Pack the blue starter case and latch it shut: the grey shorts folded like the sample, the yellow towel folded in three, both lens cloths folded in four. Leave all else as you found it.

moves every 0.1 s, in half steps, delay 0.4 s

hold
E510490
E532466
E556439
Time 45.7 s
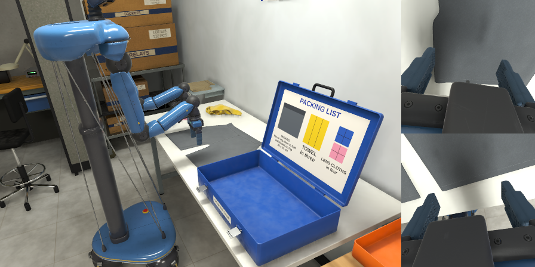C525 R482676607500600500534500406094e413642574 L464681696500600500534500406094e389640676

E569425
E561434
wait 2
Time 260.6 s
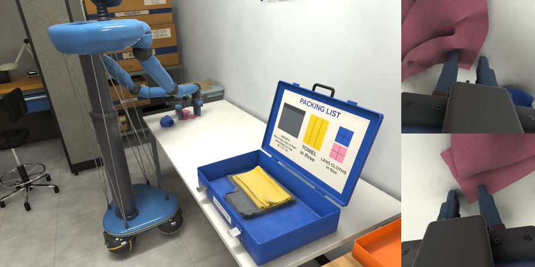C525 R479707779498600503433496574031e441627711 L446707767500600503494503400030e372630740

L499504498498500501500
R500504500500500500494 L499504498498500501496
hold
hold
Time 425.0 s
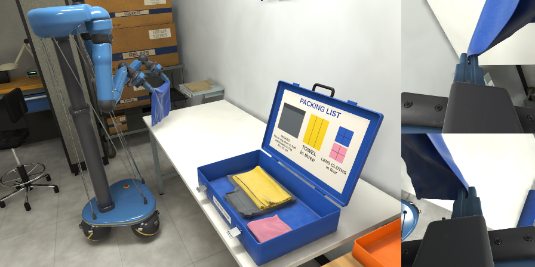C525 R412627704567574508571439464002e358620630 L433626762567574507429560535002e325623750

B524441482
B523444483
B522448485
B519454487
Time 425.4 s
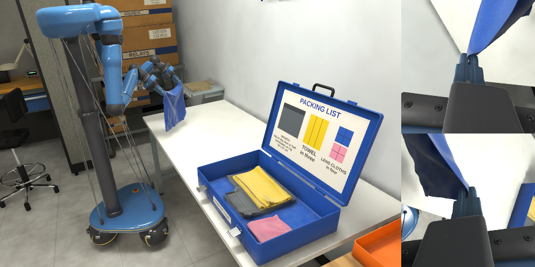C525 R435627682567574504569440460002e376620611 L458626738567574504431560539002e350623732

B516462489
B513470491
B509479493
B505488496
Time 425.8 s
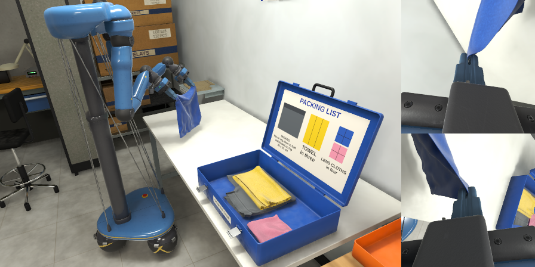C525 R455627658567574501567440457002e393620591 L482627713567575501433560543002e373623714

hold
hold
hold
hold
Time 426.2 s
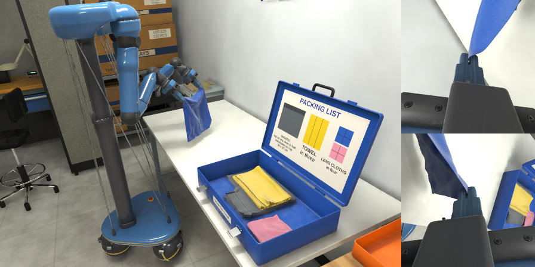C525 R467627644567574499566440455002e402620578 L495627698567575499434560545002e386623702

hold
hold
hold
hold
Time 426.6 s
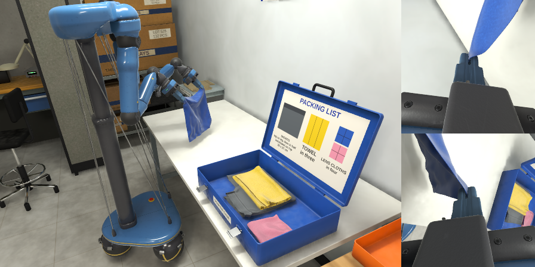C525 R466627644567574499566439455002e402620579 L494626699567574498434560545002e386623702

hold
hold
hold
hold
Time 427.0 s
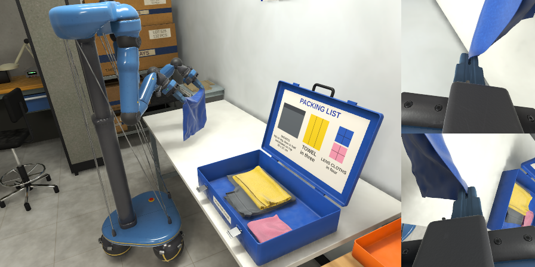C525 R467627644567574499566440455002e402620578 L495626698567574498434560545002e386623702

hold
hold
hold
hold
